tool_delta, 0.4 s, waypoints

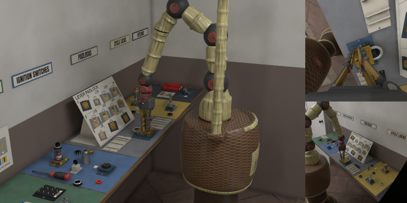R -38 832 1908, 1 100 0, -77 1 64, 13. Base. Camera 892, 0 34 94, 100 0 0

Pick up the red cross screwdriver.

R533499443500500487527 B500500500
